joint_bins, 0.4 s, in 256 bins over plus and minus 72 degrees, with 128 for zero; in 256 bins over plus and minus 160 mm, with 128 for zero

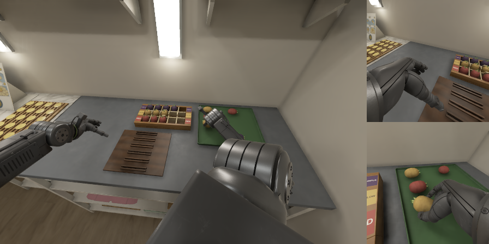R joints -27 31 38 111 8 -76 97, 314 -603 901, 46 -5 -89, -25 -97 -7, 22, tips 13 15 104, 14 62 105, 6 37 57, -9 34 52, -17 33 47. L joints 91 -3 -111 57 97 -25 62, 615 -185 1032, -19 -58 -80, -97 22 7, 81, tips 13 10 103, 18 -89 104, 3 -90 105, -11 -90 102, -24 -88 86. Torso joints 799. Base. Head -54 45. Camera 101 -69 1472, 41 -57 -71, -81 -59 0

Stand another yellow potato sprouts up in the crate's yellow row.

101 135 144 130 172 160 84 25 128 128 128 128 128 128 128 128 125 128 128 126 127 128 126 128 128 128 128 128 128 128 255 128 128 128 128 128 128 128 128 128 128 128 128 128 128 128 128 128 128 128 128 128
